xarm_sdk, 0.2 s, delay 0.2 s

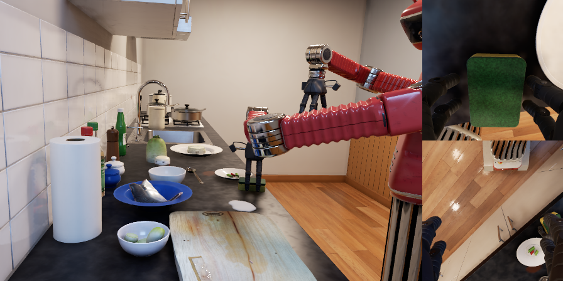R 439 -150 253, 0 0 -100, 0 100 0, 126, tips 18 -74 147, 18 74 147, -18 74 147, -18 -74 147. L 545 87 24, 0 0 -100, 50 -86 0, 85, tips 18 50 147, 18 -50 147, -18 -50 147, -18 50 147. Camera -48 1118 382, 60 -78 -18, -79 -61 4
right.set_servo_cartesian([438.9, -149.8, 252.7, -180.0, -0.1, -179.9])
right.set_gripper_position(850)
right.move_thumb(18.4, -73.8, 146.7)
right.move_index(18.4, 73.6, 146.7)
right.move_middle(-18.4, 73.6, 146.7)
right.move_ring(-18.4, -73.7, 146.7)
left.set_servo_cartesian([544.7, 86.7, 23.7, -180.0, 0.0, 30.2])
left.set_gripper_position(570)
left.move_thumb(18.2, 50.2, 147.0)
left.move_index(18.4, -50.3, 146.8)
left.move_middle(-18.4, -50.3, 147.0)
left.move_ring(-18.4, 50.0, 146.8)

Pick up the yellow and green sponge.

right.set_servo_cartesian([439.0, -149.7, 252.7, -180.0, 0.0, -179.9])
left.set_servo_cartesian([544.7, 86.7, 24.0, -180.0, 0.0, 30.2])
left.set_gripper_position(490)
left.move_thumb(18.2, 42.2, 147.0)
left.move_index(18.4, -44.3, 146.8)
left.move_middle(-18.4, -44.3, 147.0)
left.move_ring(-18.4, 44.0, 146.8)
